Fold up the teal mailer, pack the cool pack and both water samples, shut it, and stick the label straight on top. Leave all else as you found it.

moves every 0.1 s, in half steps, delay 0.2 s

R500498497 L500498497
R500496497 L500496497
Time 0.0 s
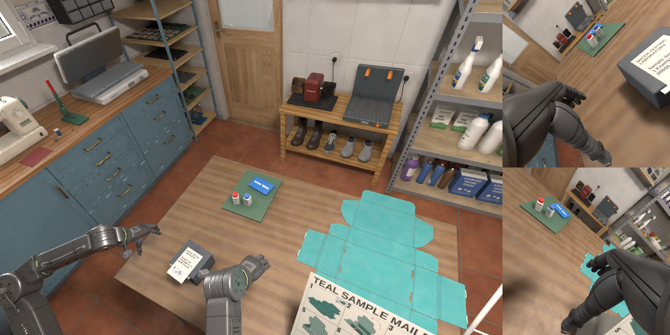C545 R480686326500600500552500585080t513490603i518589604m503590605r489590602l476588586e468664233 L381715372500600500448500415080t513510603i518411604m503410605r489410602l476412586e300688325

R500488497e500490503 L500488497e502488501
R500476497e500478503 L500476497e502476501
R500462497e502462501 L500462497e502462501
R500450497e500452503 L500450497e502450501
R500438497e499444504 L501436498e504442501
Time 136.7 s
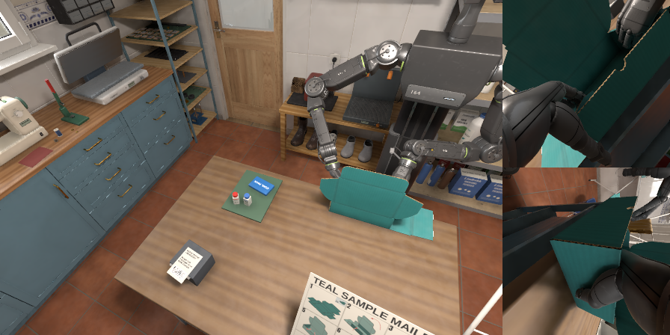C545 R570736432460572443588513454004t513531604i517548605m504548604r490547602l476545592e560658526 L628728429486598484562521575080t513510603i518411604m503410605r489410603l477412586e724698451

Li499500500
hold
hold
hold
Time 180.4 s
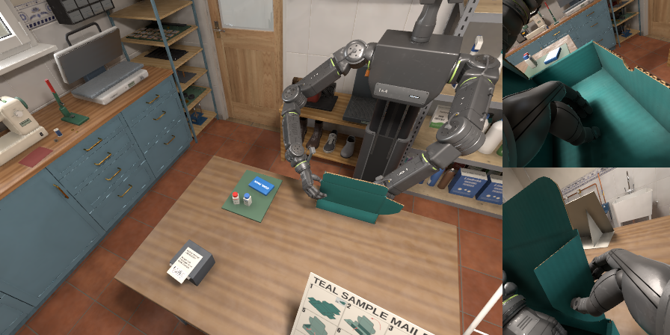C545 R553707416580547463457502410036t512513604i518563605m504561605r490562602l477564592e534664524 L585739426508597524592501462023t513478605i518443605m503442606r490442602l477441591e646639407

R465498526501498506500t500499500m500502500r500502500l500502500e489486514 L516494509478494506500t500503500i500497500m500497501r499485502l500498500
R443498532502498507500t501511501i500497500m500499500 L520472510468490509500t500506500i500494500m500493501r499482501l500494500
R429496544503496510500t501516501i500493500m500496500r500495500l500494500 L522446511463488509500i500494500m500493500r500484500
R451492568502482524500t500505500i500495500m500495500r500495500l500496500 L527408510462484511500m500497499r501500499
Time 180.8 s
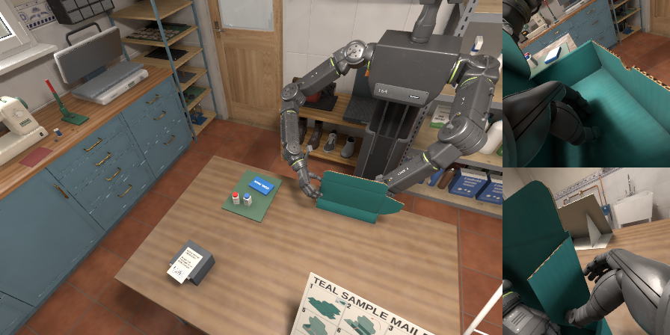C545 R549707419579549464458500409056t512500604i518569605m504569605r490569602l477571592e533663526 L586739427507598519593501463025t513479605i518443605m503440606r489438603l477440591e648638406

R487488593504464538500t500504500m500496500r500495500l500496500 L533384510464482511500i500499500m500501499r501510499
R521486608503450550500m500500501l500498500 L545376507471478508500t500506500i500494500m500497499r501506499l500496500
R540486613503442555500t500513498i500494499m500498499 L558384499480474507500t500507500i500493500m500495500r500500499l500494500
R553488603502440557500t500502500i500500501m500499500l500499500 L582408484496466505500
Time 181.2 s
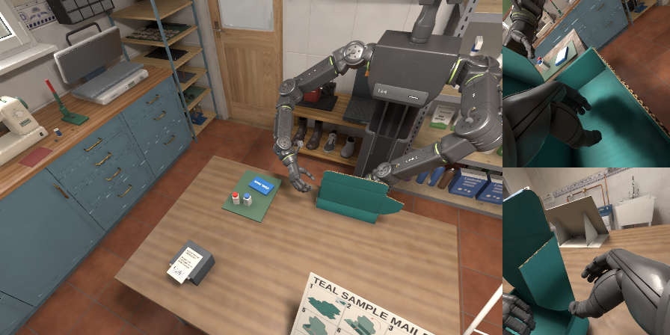C545 R541707428576557470465497406040t513510604i518563605m504564605r490565602l477567592e531659532 L589728427500600500596500471035t513484605i518437605m503435605r489429603l477435591e654627401

R565490587501440558500t500503500i500499500m500498500r500497500l500497500e481442536 L603432470512460504500e644478466
R581494559499440562500t501511498i500494499m500495499r500493500l500493500e485456514 L618454456528454506500l500499500e686512473
R596498532497442563500t500504500i500495500m500496500r500496500l500497500e489474502 L627468448537450508500e710532488
R610504503496444562500t500503500m500496500r500496500l500496500e493498462 L626476442544448511500e712536507
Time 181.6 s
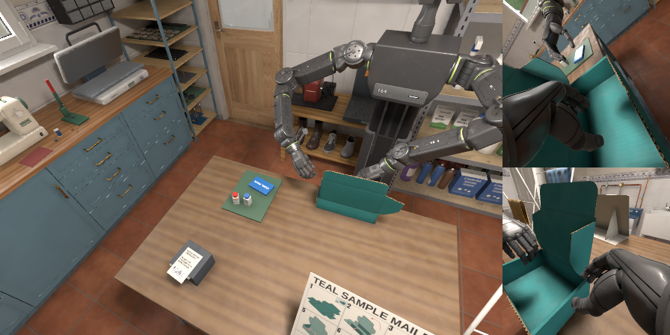C545 R547706445561579492496493400033t513516604i518562606m504563605r490563602l477565592e528650541 L599712425497600494599502487047t512490605i518430605m503431605r489430602l477429592e669616396

R614514481493448560500t500501500i500499500m500500501 L621482439548446516500e701532529
R604528468490454553500t501516496i500492498m500496499 L611488433550444520500
R586544462489458544500t500499501i500499500m499500500 L599492429552442524500
R562564461489464534500t500507498i500495499m500496499 L576496419552442524500
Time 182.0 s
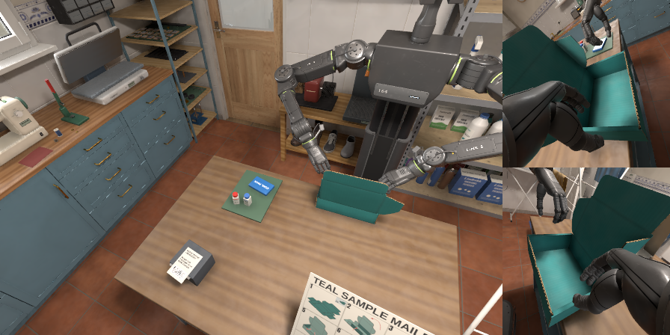C545 R562707448532594506528496404022t513522604i518557605m504559605r490557602l477559592e527648538 L618708417491599513599506515048t512491605i518430605m503430605r489429602l477428592e701621395

R539580462490470527500t499492502i500504501m500500501 L549498412549444525500
R523594462490474520500 L514502398546446525500
R514598465491476516500 L483502390544448525500
R507594470490480513500t500497501 L462504381541450526500
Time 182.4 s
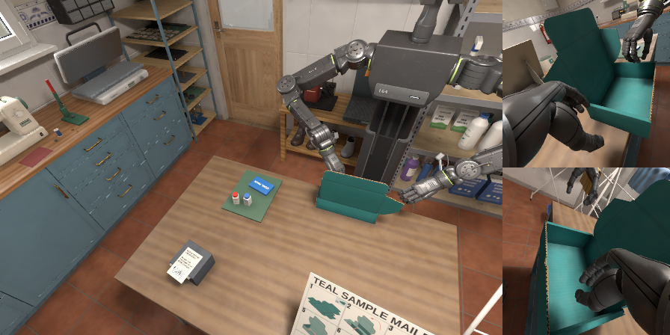C545 R572716442510599505548500412012t513529603i518552604m503556605r490557602l477559592e529655526 L630706406472590535588509546048t512491605i518430605m503430605r489429602l477428592e721625402

R505586476492482511500i500501500 L447504377538452526500
R502572484494488508500 L438504376538452526500
R503560490 L436504382535454524500
R501550496498496503500 L452502414526464519500
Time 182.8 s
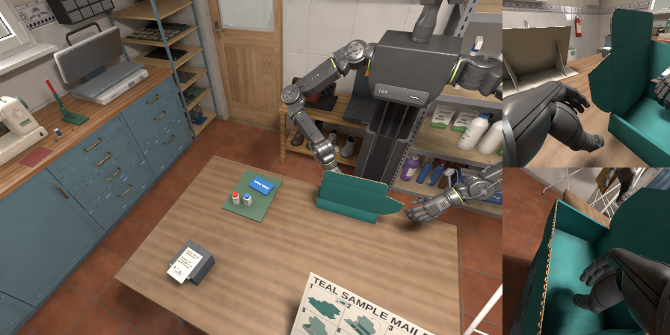C545 R574731436502600502558500418021t513522604i518556605m503557605r490557602l477559592e533662519 L625707388451575544571506570048t512491605i518430605m503430605r489429602l477428592e719630401

R500542500
L486500482
R501516506
hold
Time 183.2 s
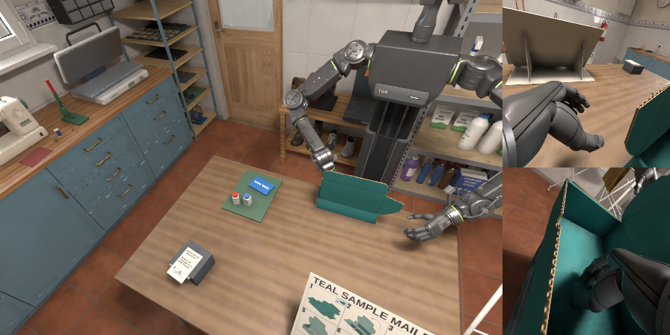C545 R574739434500600500561500421022t513522605i518557605m503557605r490557602l477559592e536666516 L616707373435562544556500583048t512491605i518430605m503430605r489429602l477428592e711635398

hold
hold
hold
hold
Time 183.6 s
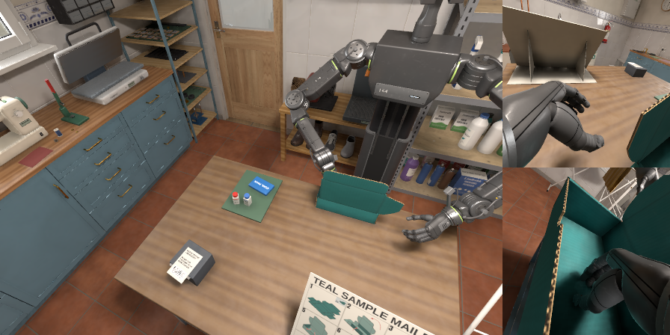C545 R574739434500600500561500421022t512522604i517557605m503556605r490557602l477559592e536666516 L616707372433561543554500584048t512491605i518430605m503430605r489429602l477428592e710636399

hold
Ri500500501 L499498502
hold
Rt500501500
L497498500
hold
Rt501502500
Ri501502500
Rt501503500
L488502509
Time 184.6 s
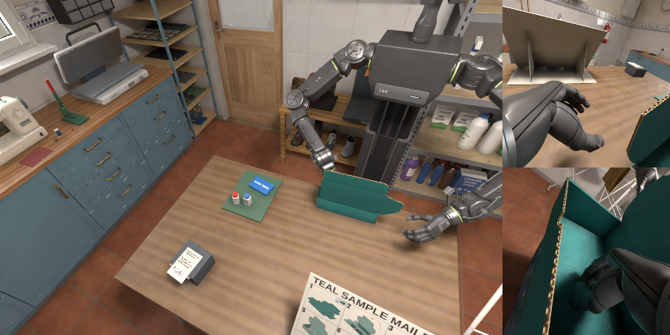C545 R574739434500600500561500421022t512521604i518556605m503557605r490557602l477559592e536666516 L615707372433561542554500584048t512491605i518430605m503430605r489429602l477428592e710636398

L469506524
L453508539500498500500
L447512547
Ri500501501 L459510551502496501500
L480508553502496501500
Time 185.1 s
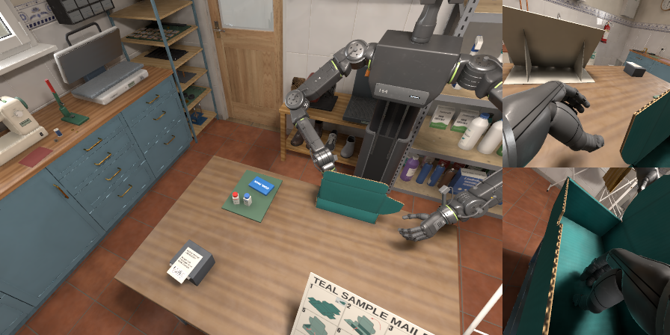C545 R574739434500600500561500421022t513522604i518557605m503557605r490557602l477559592e536666516 L612708375433561542554500584048t512491605i518430605m503430605r489429602l477428592e709639399

L499506554502494504500
Rt500503500 L511504556504492505500
L511500558504490508500
L505498559504488508500e539570562
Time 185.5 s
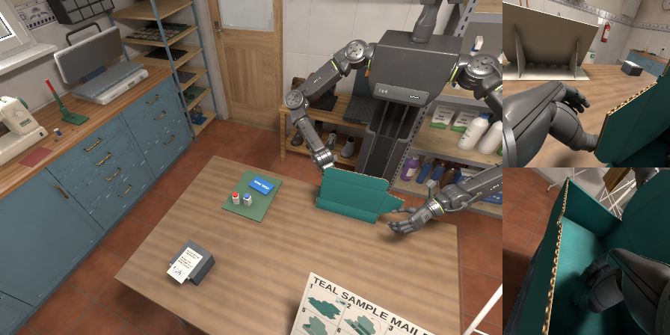C545 R574739434500600500561500421022t513522605i518556605m503557605r490557602l477559592e536666516 L607709383432561542552500585048t512491605i518430605m503430605r489429602l477428592e713649404

Ri500502500 L495494556504488511500t501502500e527570563
R499516504 L483490555504486511500e513572562
L479490544504488511500t503506500
L482492531t504507500
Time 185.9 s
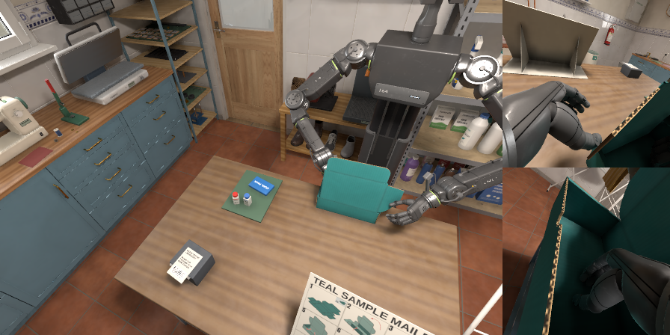C545 R574739434500600500561500421022t512521605i518556605m503557605r490557602l477559592e536666516 L609709392428557539548500588044t511487604i518430605m503430605r489429602l477428592e719660413

Rt501504500i499502501 Lt506509501
L490498510t507509501
L492500507502498501500t508509501
Rt501504499 L494500505t508508500
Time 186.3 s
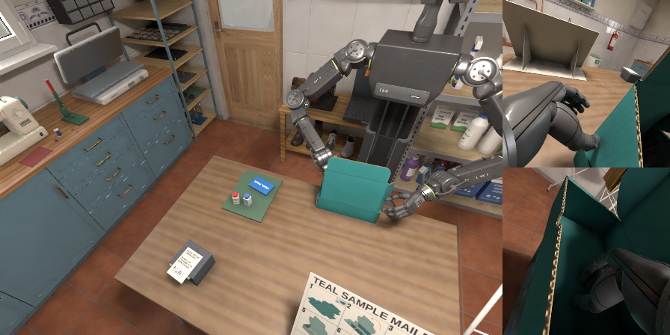C545 R574739434499600500561500421022t512521605i518556605m503557605r490557602l477559592e537666516 L607708397424554536543500590044t508487604i518430605m503430605r489429602l477428592e721668419

Lt508507500
Ri500503500
hold
hold
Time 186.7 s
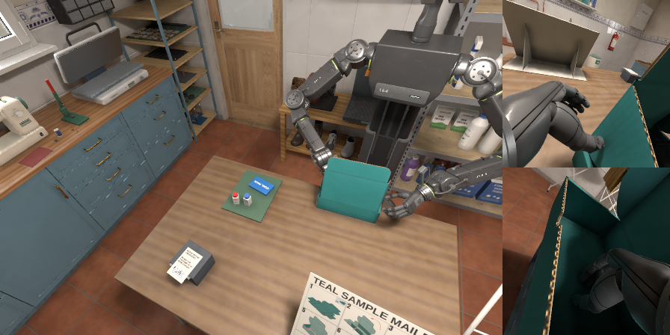C545 R574739434500600500561500421022t512521605i518556605m503557605r490557602l477559592e537666516 L607708397423553536542500591050t513493604i518430605m503430605r489429602l477428592e720668420

Lt504503500
Rt501505500 Lt504502500
Lt503501500
L490500507502500501500t500497500i500501500m500501500r500501500l500501500
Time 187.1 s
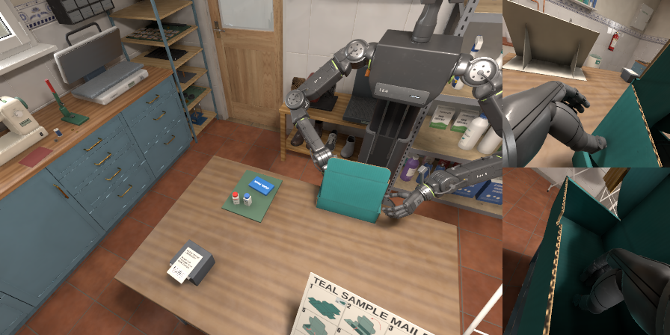C545 R574739434500600500561500421022t512521604i518556605m503557605r490557602l477559592e537666516 L606707397423553536542500591051t514494605i518430605m503430605r489429602l477428592e720668420

L481498516502498504500t499494500i500503500m500502500
Ri499502501 L470498523502498507500t499486499i500507499m500504499r500507500l499506500
L464498525504496508500t501475496i500513498m500508498
Rm500499500 L462500521504498508500t503468491i499518497m500511498l500504500
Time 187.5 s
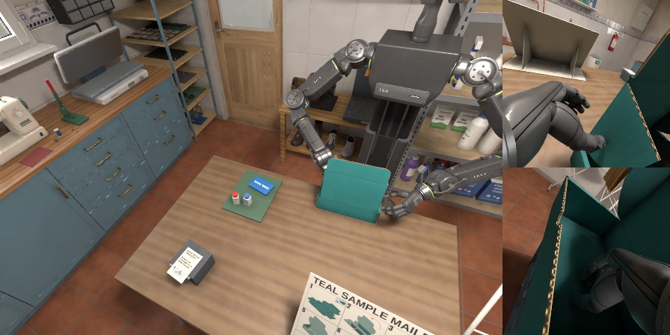C545 R574739434499600500561501421022t513522605i518557605m503557605r490557602l477559592e536666516 L605707398423552536542500591046t513491604i518432605m503432605r489430602l477430592e720669420

L461500515504498508500t503475492i499515497m500510499
Rt501504499i500502501 L463502512t502485495i500512498m500508499r500509500l500509500
L466502509502500504500t502488496i500513497m500506499
L468500509t502488495i500514496m501507499
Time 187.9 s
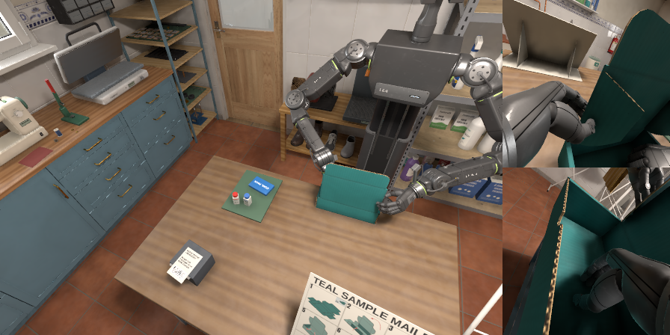C545 R574739434500600500561500421022t512522605i517557605m503556605r490557602l477559592e536666516 L601707401420548536541500591009t513465600i517445604m503443603r489437602l477435592e717674423

Rt501505499i501503501m500501500 L471500508t502490496i500513496m501508499r500507500l500507500
Ri501504501 L473500510t503489495i500513496r500506500l500506500
L474500508t503488495i500513496m500507499r500505500
Ri502505501 L476498509t503486494m500507498r501505498l500504500
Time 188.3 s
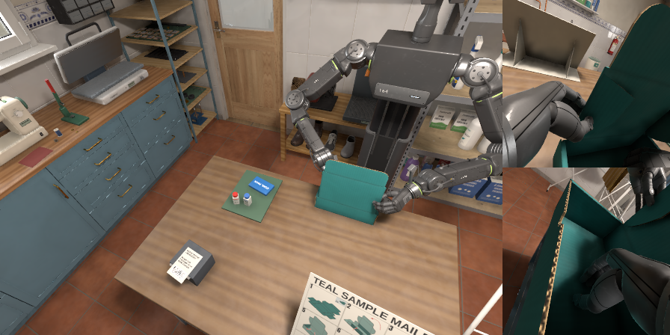C545 R574739434500600500561500421020t513522604i517555605m503556605r490557602l477559592e536666516 L597707401419547536540500592000t513462599i517450603m504448603r489447602l477446592e714676424

Ri502506501 L477500510t504485493i499513496m500508498r501506498l500503500
L477500510t504484492i499513495m500508497l500503500
Ri502507501 L477500510t504483492i499514495m500509497r500505498l500503500
L477500510
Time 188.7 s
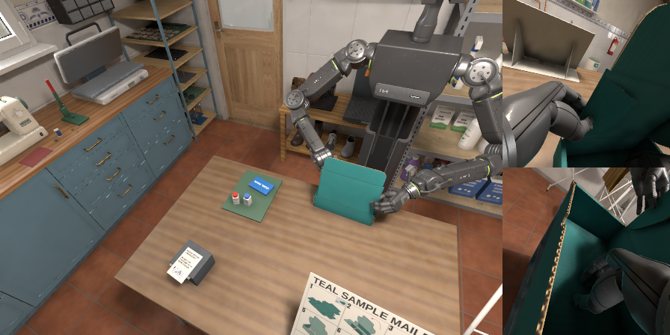C545 R574739434499600500561500421021t512522604i518555605m503557605r490557602l477559592e536666516 L595707400419547535540500592000t512462600i517451604m504449604r489447603l477451592e712677424

hold
Rt503504500
Lt506484492i500515494m501510496
Ri500506502
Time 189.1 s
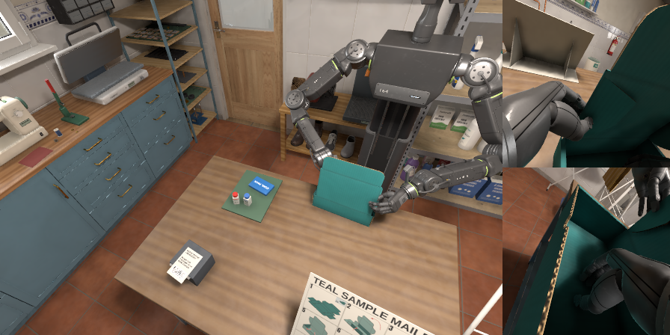C545 R574739434499600499561500420022t511522604i518556605m503557605r490557602l477559592e536666516 L594707400419547535540501592000t511462600i517451604m503449605r489446603l477453592e711677423

Rt504504500
hold
Ri500507501
Rt505505499
L486500512t503490496i500509497m500506498r501504499
Ri499507501 L485500506502506501500t501498500i500502500m500501500r500501500
Rt506505499 L483500502502510501500t500501500i500499500m500499500r500499500l500499500
Rt506505500i499508502 L484502498502512501500t500502500i500499500m500499500r500499500l500498500
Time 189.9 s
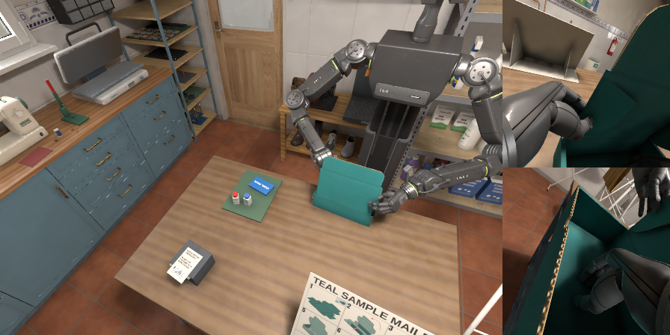C545 R574739434499600499561500421022t511522604i518556605m503557605r490557602l477559592e536666516 L594707400419547535540501592000t512462600i516451604m504449605r489446603l477453592e710677423

L487500490500512500500t501502500i500499500m500498500r500498500l500497500
Rt504502500 L492500487500512500500t501502500i500499500m500498500r500497500l500497500
Rt503501500i500507501 L496500485500512500500t501504500i500497499m500496499r500496499l500495500
Rt503500500 L502500484500510497500t501515502i500490499m500491499r500492499l500486500
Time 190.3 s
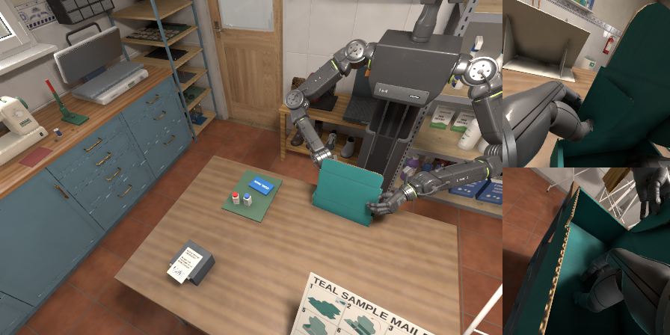C545 R574739434500600499561499421019t514525604i517556605m503557605r490557602l477559592e536666516 L592707400421547539545500589006t511466601i516448605m504446605r489445603l477451592e709674419

Rt501499500i501508501 L508500483500508497500t502525503i501482499m500486500r500488499l499485501
Rt500498501 L516500485498506496500t502527502i501486500l499486500
Rt500497501m500499500 L528500483498504496500t502515501i501499500m499500500r501500500l500496500
Rt499497501 L544498478496502495500t502512499i501500500m499498500r501499500l501495499
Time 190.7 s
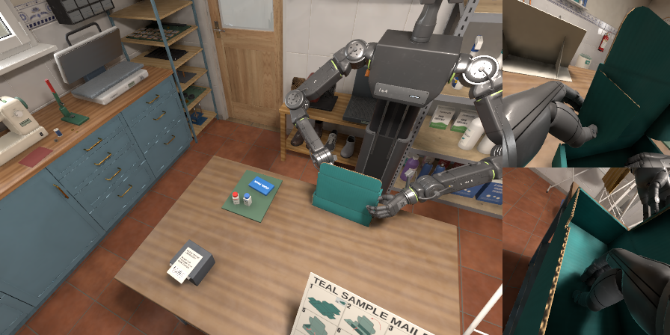C545 R574739434500600499561499421018t516526604i517556605m503557605r490557602l477559592e536666516 L592707397423547544550500587029t512479603i517438605m504437605r489436602l476438592e708668413

R499508504502504501500t498496501 L564498475495504494500t500500501i500499500m499497500r500498500l501495500
R492494507500514500500t498495501 L588496476492508491500t499496500m500496500r500496500
R489484504497528500500t497494501i501507502 L608494489486518489500t499494501i500498501l500498500
R491478496490542500500t497494501 L622492514480528487500
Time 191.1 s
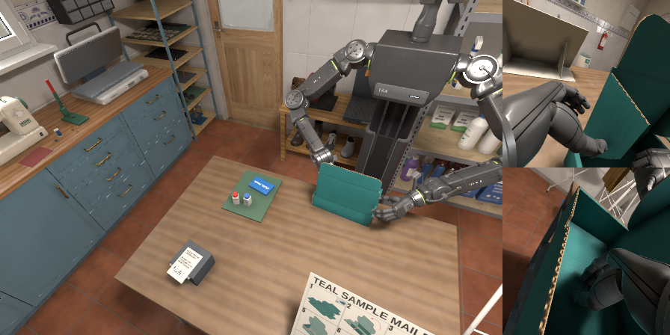C545 R574739434500600499561499421018t516526604i517557605m503557605r490557602l477559592e536666516 L598707394425550544551501586053t514498604i518432605m503432605r490432602l477430592e711662410

R498480486481554498500t498498500i500499500 L630488543475538486500t500498500
R507486478474562498500t499501500i500494499 L634488561472542487500
R513492470470568497500 L634488571471546486500
R515496464468572496500i500496499 L633490573471546486500
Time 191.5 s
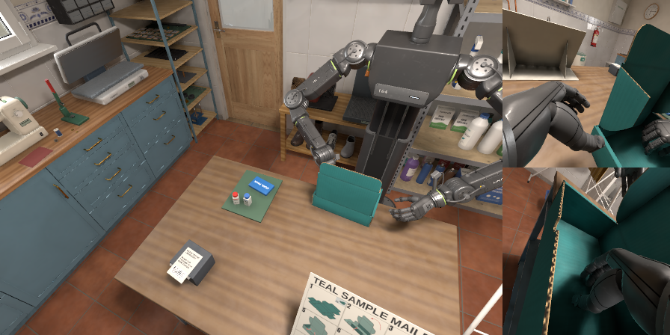C545 R572737433500600496545497411027t513520605i518563607m503556605r490557602l477558592e537668521 L615706394434559547561505579049t513492605i518430606m503430605r490430602l477428592e722647407

R513498462467574497500 L618492566474542488500
R511500463467572497500 L579496547484530491500
R505502464468568499500e636586520 L543498530492518494500
R501502463473560500500
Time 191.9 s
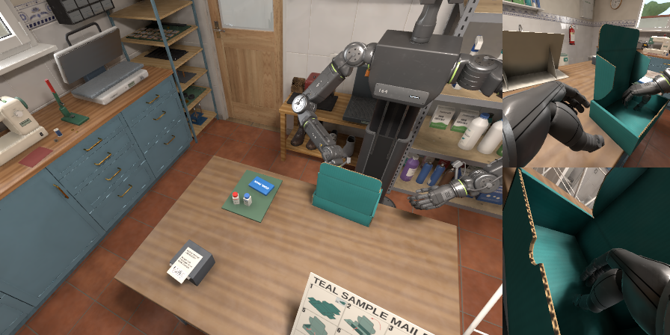C545 R575736427498598481511482402022t512522605i518557605m503556605r490557602l477558592e549681528 L636705404450571550578512562048t513491604i518430606m503430605r490430602l477428592e732631409

R495502461478550499500 L504500505
R490502457483538500500
R487500455487528500500 L499500502500502500500
R481500453
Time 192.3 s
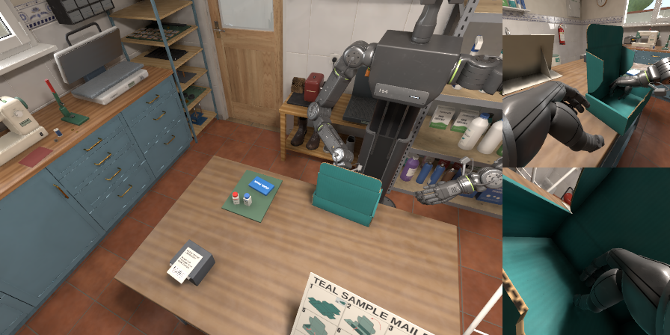C545 R575736421491595469479467408022t512522605i518557605m503556605r490557602l477558592e568693529 L642705407455574551582512555048t513491604i518430606m503430605r490430602l477428592e735628410

R475498451m500501500
R470498450
R469498449
R469498449
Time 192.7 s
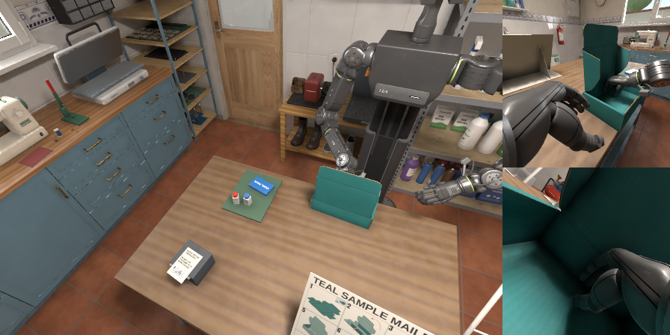C545 R572737413487593465468463413022t512522605i518557605m503556605r490557602l477558592e576695523 L642705407455574551583512555048t513491604i518430606m503430605r490430602l477428592e734628410

R480492467
R503476510
R525454554500498500500t500496499i500504500m500504500r500504500l500504500
R533432583503494500500t500491499i500509500m500510500r500510500l500510500e471496576
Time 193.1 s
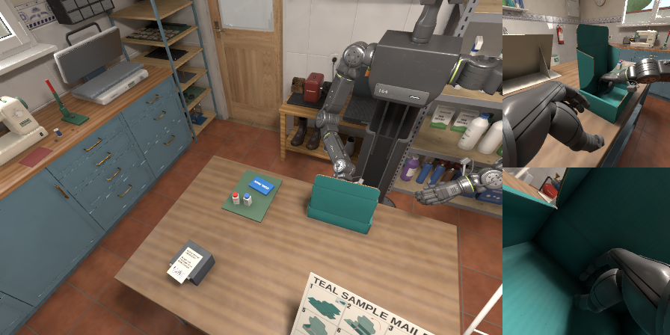C545 R568736405487593465468463413022t512522605i518557605m504557605r490557602l477558592e574694516 L642705407456574551583512555048t513491604i518430606m503430605r490430602l477428592e734628410

R527414593504488498500t500488500i500512500m500512500r500511500l500512500
R517400593507480498500r500509500 L499498504
R502396594511474496500l500504499
R480402593515470496500
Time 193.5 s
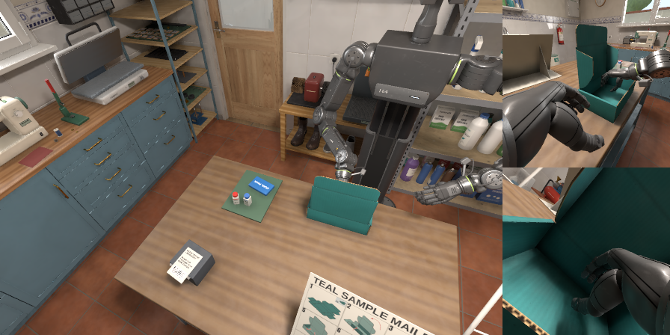C545 R571728414487593465470463412038t512514604i518565605m503565605r490565602l477568592e571694525 L642705407455573551583512555048t513491604i518430606m503430605r490430602l477428592e734628410

R453418595517466498500l500501500
R420440595518464499500
R395458596520460497500
R370474595522458497500
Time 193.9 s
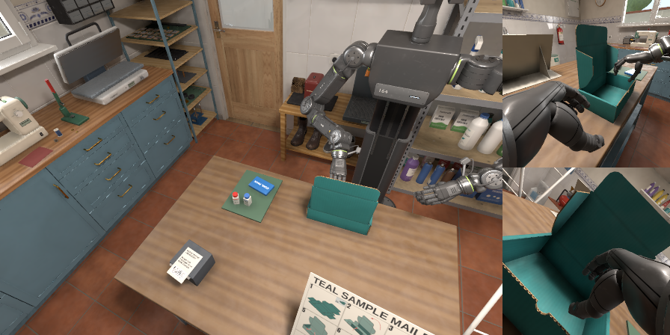C545 R570713428493595470482469407047t512509605i518569605m503570605r490570602l477572591e556685536 L642705407456573551583512555048t513491604i518430606m503430605r490430602l477428592e734628410

R372480586520464497500
R404486560514476498500
R445488533
hold
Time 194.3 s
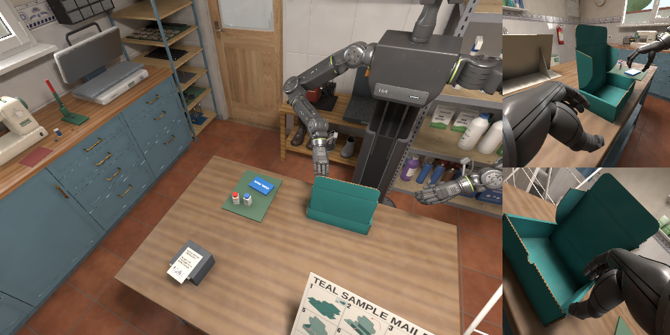C545 R553708443500598480503480402048t512509605i518569605m503570605r490570602l477572592e536663547 L642705407456574551583512555048t513491604i518430606m503430605r490430602l477428592e734628410

hold
hold
hold
hold
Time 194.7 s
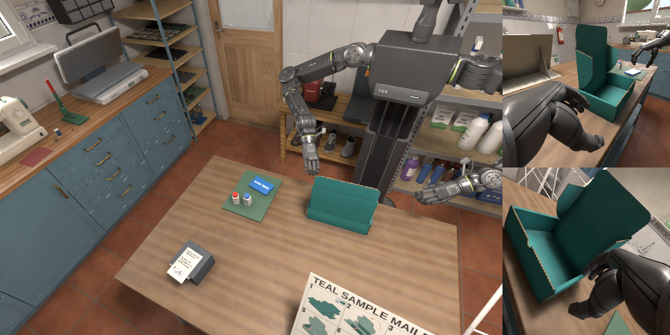C545 R547707447501598483508483402048t512509605i518569605m503570605r490570602l477572592e532654550 L642705407456574551583512555048t513491604i518430606m503430605r490430602l477428592e734628410

R500500503
R499500504 L503498502
R498500506
hold
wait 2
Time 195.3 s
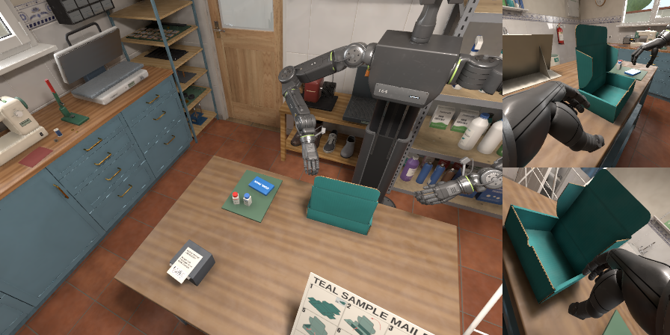C545 R546707447501599483508483402048t512509605i518569605m503570605r490570602l477572592e532654550 L642705407456574551583512555048t513491604i518430606m503430605r490430602l477428592e735627410

hold
B501498503
B503488513
B507473529
B512459543
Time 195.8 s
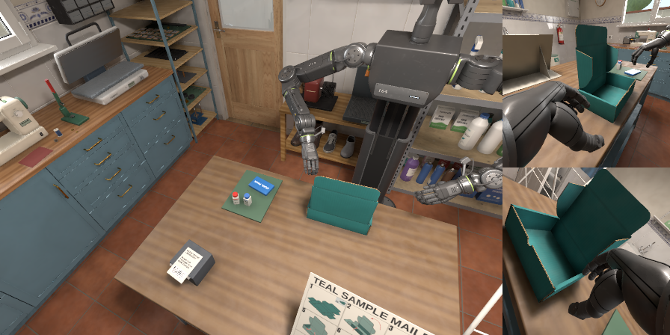C545 R546707447501599483508483402048t512509605i518569605m503570605r490570602l477572592e532654550 L642705407455574551583512555048t513491604i518430606m503430605r490430602l477428592e735627411

B515451552
B515450554
B514454550
B511465539
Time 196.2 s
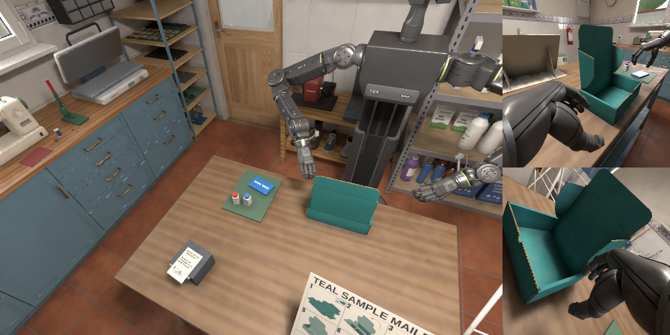C545 R539707440503599483519483403048t512509605i518569605m503570605r490570602l477572592e514653541 L639705411450574546576512564048t513491604i518430606m503430605r490430602l477428592e730627424

B506480522
hold
hold
hold
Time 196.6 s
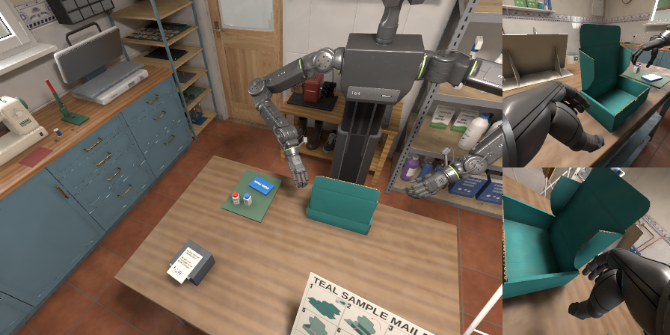C545 R532708432506598484530483406048t512509605i518569605m503570605r490570602l477572592e496654529 L634705414446574540568512572048t513491604i518430606m503430605r490430602l477428592e725627438

hold
hold
hold
hold
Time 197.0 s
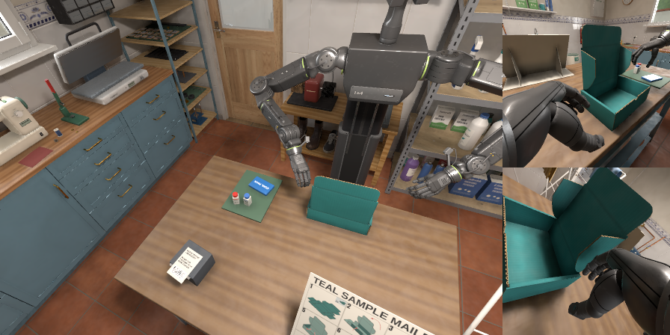C545 R534707432505599484530483406048t512509605i518569605m503570605r490570602l477572592e496654529 L636705414445573540568512572048t513491604i518430606m503430605r490430602l477428592e725627438

hold
hold
R454502501500502500500
R406508499500504500500
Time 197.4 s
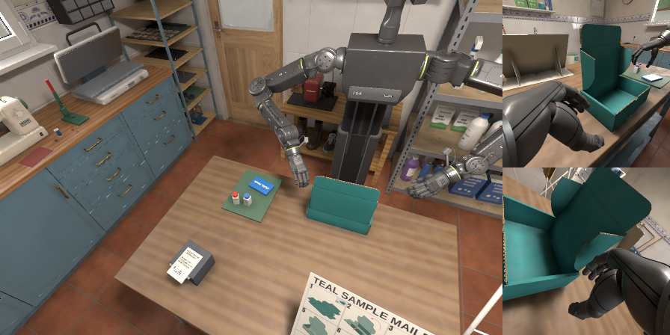C545 R533707432505599484530483406048t512509605i518569605m503570605r490570602l477572592e496654529 L635705414445574540568512572048t513491604i518430606m503430605r490430602l477428592e725627438

R364510498500506500500
R348512498500508500500
R343510499497508500500
R343510499497510500500
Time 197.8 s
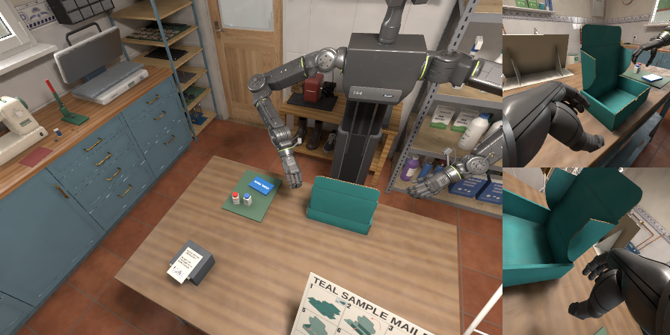C545 R523708432505599484529483406048t512509605i518569605m503570605r490570602l477572592e495649530 L636705414445574540568512572048t513491604i518430606m503430605r490430602l477428592e725627438

R343510499
R343510499499508502500
R344510498499508502500
R351510498499508502500
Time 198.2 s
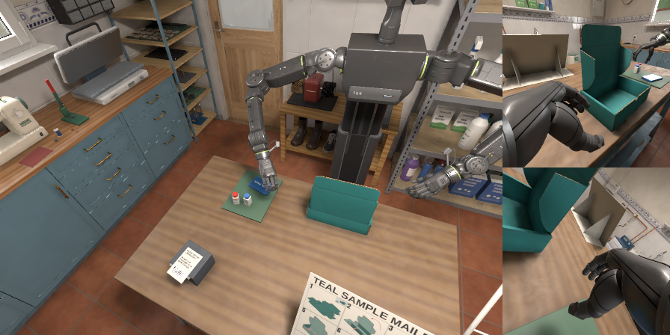C545 R498710432505599483525483405048t512509605i518569605m503570605r490570602l477572592e493646530 L635705414445574540568512572048t513491604i518430606m503430605r490430602l477428592e725627438

R393508499
hold
R479500502
hold
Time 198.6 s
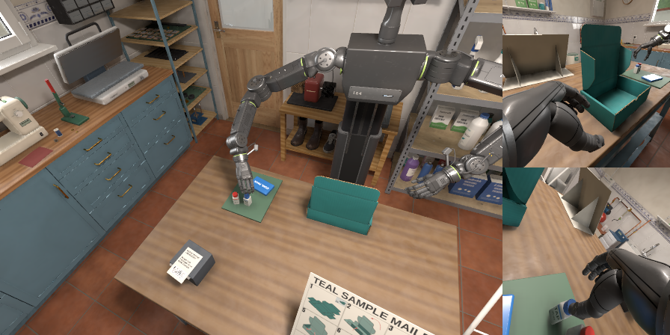C545 R475712431504598483521482404048t512509605i518569605m503570605r490570602l477572592e495651525 L635705414445574540568512572048t513491604i518430606m503430605r490430602l477428592e725627438

hold
hold
hold
hold
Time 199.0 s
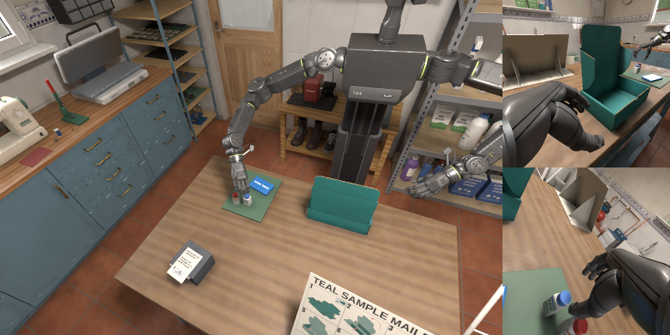C545 R472712431503598483521482404048t512509605i518569605m503570605r490570602l477572592e495652524 L635705414445574540568512572048t513491604i518430606m503430605r490430602l477428592e725627438

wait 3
R506530499t501501500i499499500r500498500l500498500
R508560499t501506500i499497500m500498500
R510576497t500501500i500499500m500499500
R507568500t500505500i500497500m500498500
